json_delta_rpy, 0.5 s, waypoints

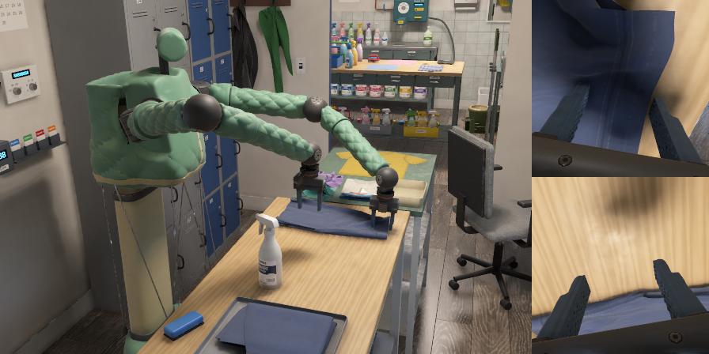R 728 -175 1031, 0 0 -100, -100 2 0, 64. L 964 70 871, -5 0 -100, 100 -1 -5, 61. Base. Camera 1237 -2026 1861, -32 88 -35, 94 33 -3

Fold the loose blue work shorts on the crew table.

{"right": {"position": {"x": 0.0, "y": 0.0, "z": 0.2}, "rotation": {"roll": 0.1, "pitch": 0.0, "yaw": 0.0}}, "left": {"position": {"x": 0.1, "y": 0.2, "z": -9.7}, "rotation": {"roll": -0.1, "pitch": -0.1, "yaw": 0.1}}, "base": {"forward": 0.0, "left": 0.1, "turn_left": 0.0}}
